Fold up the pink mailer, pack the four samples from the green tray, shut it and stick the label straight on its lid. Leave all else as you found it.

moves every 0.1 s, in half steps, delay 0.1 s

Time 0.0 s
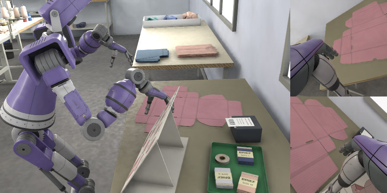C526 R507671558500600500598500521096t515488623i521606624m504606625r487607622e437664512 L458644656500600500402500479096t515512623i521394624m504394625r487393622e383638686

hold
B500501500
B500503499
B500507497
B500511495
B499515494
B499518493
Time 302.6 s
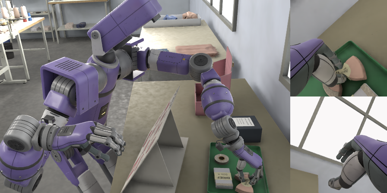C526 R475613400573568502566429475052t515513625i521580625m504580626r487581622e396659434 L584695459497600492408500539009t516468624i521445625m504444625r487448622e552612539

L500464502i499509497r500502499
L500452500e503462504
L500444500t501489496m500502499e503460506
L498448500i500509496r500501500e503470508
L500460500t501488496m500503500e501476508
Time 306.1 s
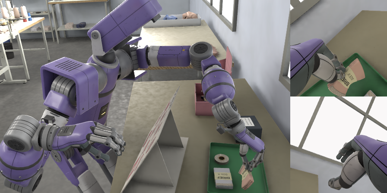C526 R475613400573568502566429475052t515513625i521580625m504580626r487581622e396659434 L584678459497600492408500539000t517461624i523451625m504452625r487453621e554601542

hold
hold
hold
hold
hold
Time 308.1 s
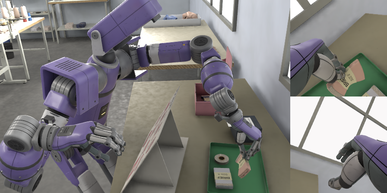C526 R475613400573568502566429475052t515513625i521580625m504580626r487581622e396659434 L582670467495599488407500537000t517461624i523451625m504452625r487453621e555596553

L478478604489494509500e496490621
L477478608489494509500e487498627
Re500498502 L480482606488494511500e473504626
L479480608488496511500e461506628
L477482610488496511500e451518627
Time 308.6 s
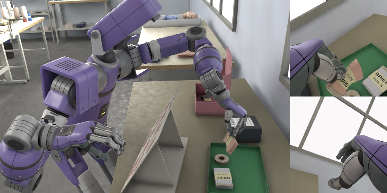C526 R475613400573568502566429475052t515513625i521580625m504580626r487581622e396659434 L577663493489597477406497533000t517461624i523451625m504452625r487453621e553594585

L478482606489494509500e437524625
L479486608489494507500e426530617
L477494608493496507500
L480492604495496505500
L479498608497494504500
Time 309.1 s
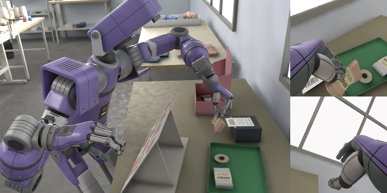C526 R474613400573568502566429475052t515513625i521580625m504580626r487581622e396659434 L571659522484593466404494529000t517461624i523451625m504452625r487453621e535601618

L480500606
L479502608500496502500
L479502608500494502500e385562547
L480502606500494502500e386556535
L479502608500496502500e390544524
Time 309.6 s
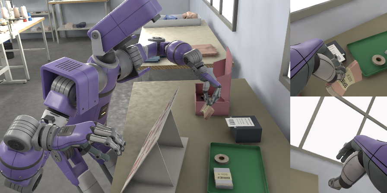C526 R475613400573568502566429475052t515513625i521580625m504580626r487581622e396659434 L565659551484592464403493524000t517461624i523451625m504452625r487453621e506617637

L481502608500496502500e399534513
L482502606500496502500e411528504
L487504609502496502500e425520500
L496504606504496501500e442514498
L506504604506494499500e462508497
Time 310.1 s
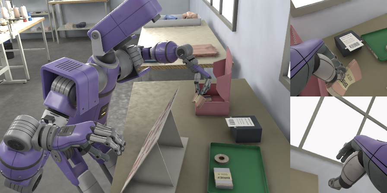C526 R474613400573568502566429475052t515513625i521580625m504580626r487581622e396659434 L560659580485591463402492520000t517461624i523451625m504452625r487453621e480626640

L517504601508494497500e478502499
L526506604510496497500e494498501
L533506603510496497500e510498501
L535506602511494495500e514494502
L535508598513494496500e518492502
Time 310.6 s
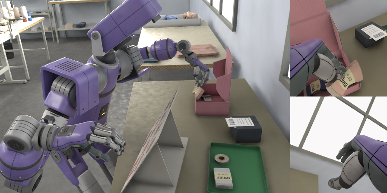C526 R474613400573568502566429475052t515513625i521580625m504580626r487581622e396659434 L565660608488594468401493516000t517461624i523451625m504452625r487453621e475627640

L538516590515496496500e528494502
L543526572515496496500
L546544551517498496500
L544558530519498496500
L540570516523500497500
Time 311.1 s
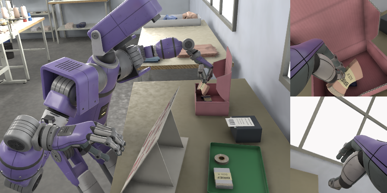C526 R475613400573568502566429475052t515513625i521580625m504580626r487581622e396659434 L576667629492597479401495511000t517461624i523451625m504452625r487453621e482625640

L533572509525500497500e527500498
L526570505525500497500e523502497
L516556504519500496500e514502498
L510542503510502497500e510504497
L506532503504500499500
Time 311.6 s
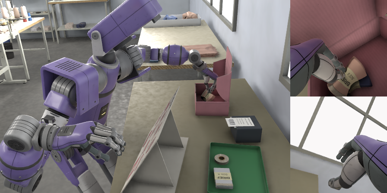C526 R475613400573568502566429475052t515513625i521580625m504580626r487581622e396659434 L584684633495600498401495510000t517461624i523451625m504452625r487453621e490625639

L504520501
L502514500502500500500
hold
hold
hold
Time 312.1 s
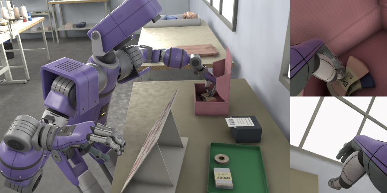C526 R475613400573568502566429475052t515513625i521580625m504580626r487581622e396659434 L585689634495600501401495511000t517461624i523451625m504452625r487453621e491625639

Li497511495
Lt499494498i498500500m500493501r499490502
Lt498517501i499479502m499475502r499475503
Lt499534500i500466501m500465501r500462501
Lt500536500i499466499m500466499r501468499
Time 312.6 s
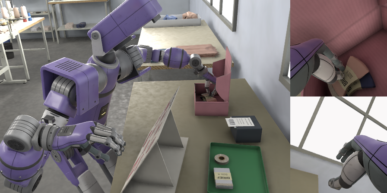C526 R475613400573568502566429475052t515513625i521580625m504580626r487581622e396659434 L585689634495600501401495511012t515466625i522441627m504438626r486437624e491625639

Lt500523499i498481498
Li498489498r501492498
hold
hold
hold
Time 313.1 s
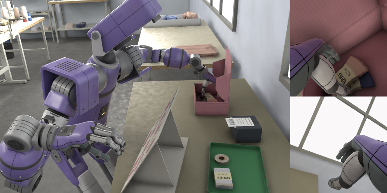C526 R475613400573568502566429475052t515513625i521580625m504580626r487581622e396659434 L585689634495600501401495511071t515496624i521411625m504410625r488410622e491625639

hold
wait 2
L500496500
L498490500
L494480497496500499500
L490468497494500501500
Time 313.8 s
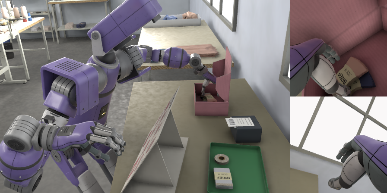C526 R475613400573568502566429475052t515513625i521580625m504580626r487581622e396659434 L585688634495600501401495511071t515496624i521410625m504410625r488410622e491625639

L482454496488500502500
L473444492484498502500e471506502
L461440489477498503500e462510501
L452442481473500502500e462508501
L450452465475502503500e456506500
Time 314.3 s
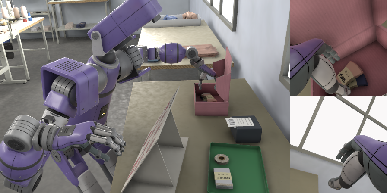C526 R475613400573568502566429475052t515513625i521580625m504580626r487581622e396659434 L579676631494599488401495510071t515496624i521410625m504410625r488410622e484626640

L451466445479502505500e462506499
L458476424483504506500e470506498
L466484411487504506500e480506497
L470488405487504504500e486504498
L471490399487506504500e490504499
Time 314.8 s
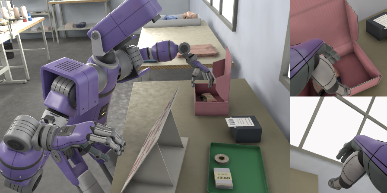C526 R474613400573568502566429475052t515513625i521580625m504580626r487581622e396659434 L567667615490595472401494514071t515496624i521410625m504410625r488410622e475627639

L473490402489506505500e498502500
L475490400489504505500e506498501
L485492401492504503500e520494503
L494494396494506501500e538492503
L506496398496506499500e556490502
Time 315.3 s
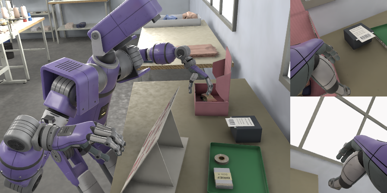C526 R474613400573568502566429475052t515513625i521580625m504580626r487581622e396659434 L560664588485592464402492518071t515496624i521410625m504410625r488410622e475627640

L514498397498504500500e573488500
L518498397500504500500
L520498396500504500500
L520496396500504498500
L520498398500504498500
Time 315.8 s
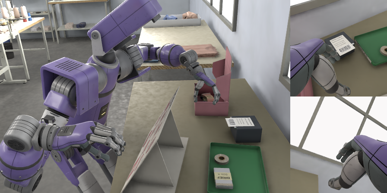C526 R474613400573568502566429475052t515513625i521580625m504580626r487581622e396659434 L564663560483592464403492523071t515496624i521410625m504410625r488410622e497621639

L520498396500506498500
L520498394
L520498394500504498500
Re500500500 L516500395502504498500e601452421
L510504396504504497500
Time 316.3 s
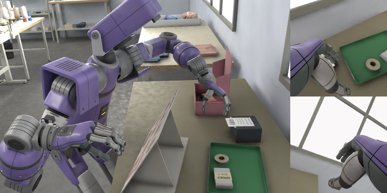C526 R475613400573568502566429475052t515513625i521580625m504580626r487581622e396659434 L569663532483592465404493527071t515496624i521410625m504410625r488410622e527606626

L504508394507502495500
L500510395511500491500
L492514392513500492500e572476372
L488516395513500492500e558476369
L486518395513500490500
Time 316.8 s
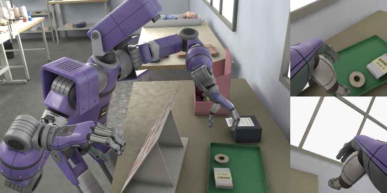C526 R475613400573568501566429475052t515513625i521580625m504580626r487581622e396659434 L570666504487596474404495528071t515496624i521410625m504410625r488410622e549598598

L486518393515500490500
L488516395515500492500
L489526404513500492500e505506370
L489534418511500491500e497512389
L492542438509500493500e493522414
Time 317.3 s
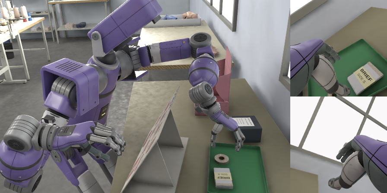C526 R475613400573568502566429475052t515513625i521580625m504580626r487581622e396659433 L567671477495599487404498528071t515496624i521410625m504410625r488410622e556597561

L495546459e494530443
L499538480502500498500e495522465
L499530494
L498518500
hold
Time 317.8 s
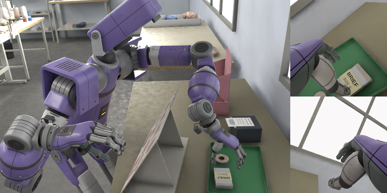C526 R475613400573568502566429475052t515513625i521580625m504580626r487581622e396659434 L566681468498600492404500528071t515496624i521410625m504410625r488410622e555603547

hold
hold
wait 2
L502498500
hold
hold
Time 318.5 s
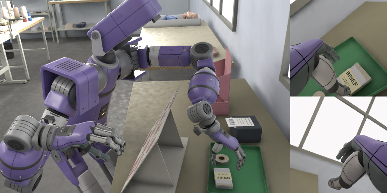C526 R474613400573568502566429475052t515513625i521580625m504580626r487581622e396659434 L566682468498600492404500528071t515496624i521410625m504410625r488410622e555603547

hold
L498514500
L496528499
L496540499
L496546499
L498542500e497522490
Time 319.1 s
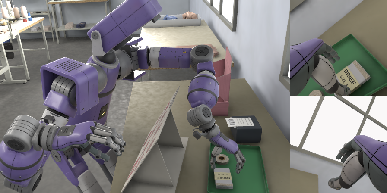C526 R474613400573568502566429475052t515513625i521580625m504580626r487581622e396659434 L565687468498600492404500528071t515496624i521410625m504410625r488410622e555607546

L500534500
L500524498
L500518500
L500510500
hold
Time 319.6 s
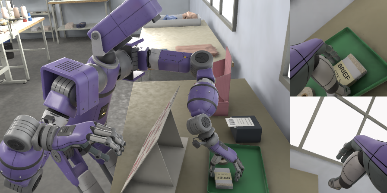C526 R474613400573568502566429475052t515513625i521580625m504580626r487581622e396659434 L565695468498600492404500528071t515496624i521410625m504410625r488410622e554612544

hold
hold
Lt500493500i500507500m500506500r500505500
Lt500487500i500512500m500511500r500511500
Lt500487500i500513500m500512500r500512500
Lt500488500i500512500m500512500r500512500
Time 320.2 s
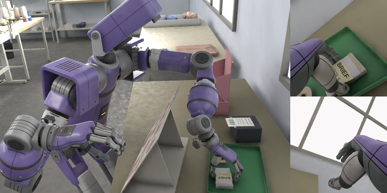C526 R475613400573568502566429475052t515513625i521580625m504580626r487581622e396659434 L565696468498600492404500528055t515488624i521419625m504418625r488417622e554612544

Lt500490500i500512500m500512500r500512500
Lt500491500i500512500m500511500r500512500
Lt500491500i500512500m500512500r500512500
Lt500490500i500512500m500512500r500512500
Lt500488500i500506500m500511500r500506500
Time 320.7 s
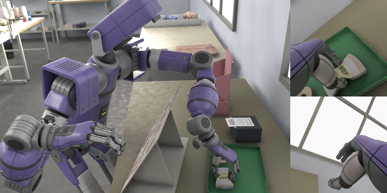C526 R475613400573568502566429475052t515513625i521580625m504580626r487581622e396659434 L565696468498600492404500528027t515477625i521435626m504435625r488435622e554612544

Lt500487500i500507500m500506500r500506500
Lt500494498i500506498m500502499r500507499
Lt501486496i500512497m500505498r500510499
Lt501479493i499516495m500509497r500509499
Lt502477493i499515495
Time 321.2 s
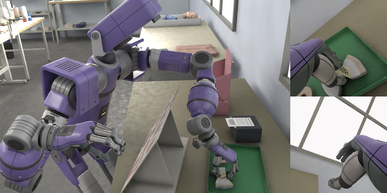C526 R475613400573568502566429475052t515513625i521580625m504580626r487581622e396659434 L565696468498600492404500528016t515472625i522441626m504441626r487446622e554612544

Li499513496
hold
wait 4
Lt501481495
Lt501482495
hold
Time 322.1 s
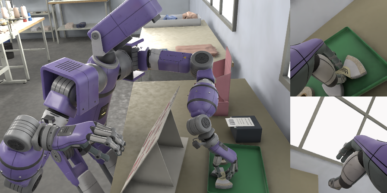C526 R474613400573568502566429475052t515513625i521580625m504580626r487581622e396659434 L565696468498600492404500528012t516470625i522443626m503443626r487449622e554612544

Li499511496
Lt500483495
Lt500484496i499510497m501505498
Lt500485496
hold
Lt500485496r500503500
Lt500486496i499509497
Lt500487497
L498502500r501502499
Li499508497
Lt500487497m500504499
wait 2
Lt501482495i499510497m500505498
Lt501477493i498513495m501507497
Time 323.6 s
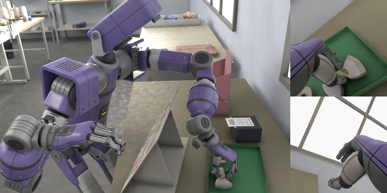C526 R474613400573568502566429475052t515513625i521580625m504580626r487581622e396659434 L565696467498600492404500528013t516472625i522443626m504444626r487450622e554612544

hold
L500500500t501477493i498513495
L500494500
L500486500
L500472500
L500462502i500511496r500502499
L502450500m500505498e501466504
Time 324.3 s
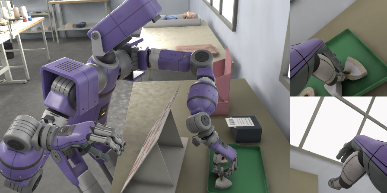C526 R474613400573568502566429475052t515513625i521580625m504580626r487581622e396659434 L565692468498600492404500528003t515464624i520447625m505446625r487451622e554610545

L502446498e501460506
L500450498r500501500e501468508
L498460500i499510496m500506498e501476508
L500474500t502484494r500501500
L500490500i499511496
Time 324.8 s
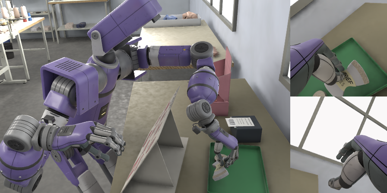C526 R474613400573568502566429475052t515513625i521580625m504580626r487581622e396659434 L565680467498600492404500528001t514463624i521448625m504446625r487452622e555602547

hold
Lm500506497
hold
hold
hold
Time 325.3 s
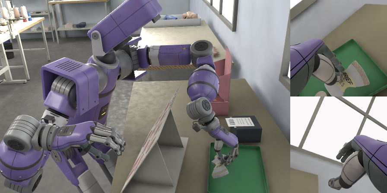C526 R475613400573568502566429475052t515513625i521580625m504580626r487581622e396659434 L565678467498600492404500528001t514463624i520448626m504447626r487453622e555601547

hold
hold
L501490504
L503480510498500500500
L504470527496500501500
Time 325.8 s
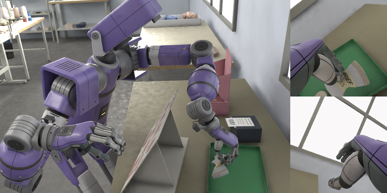C526 R475613400573568502566429475052t515513625i521580625m504580626r487581622e396659434 L565678468498600492404500528001t514463624i520448626m504447626r487453622e555601547

L506468547493500505500
L509466570489500507500e506480592
L510470588487500506500e500480617
L515472601487500508500
L514476603487500510500
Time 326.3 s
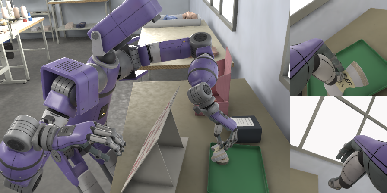C526 R475613400573568502566429475052t515513625i521580625m504580626r487581622e396659434 L567669482494599484404499528001t514463624i520448626m504447626r487453621e556596567

L514478603487502510500
L514478607485502508500e451510639
L510478606485500508500
L506482604489498509500
L502488605491498507500
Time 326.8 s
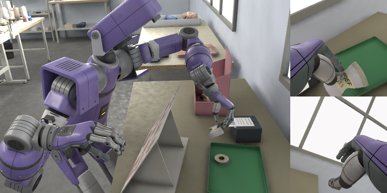C526 R475613400573568502566429475052t515513625i521580625m504580626r487581622e396659434 L570663509486595471404495529001t514463624i520448626m504447626r487453621e546599604

L496492604493498505500
L488496605496496503500
L482498605498496502500
L480500604500496502500e390550568
L480502604500496502500e388552554
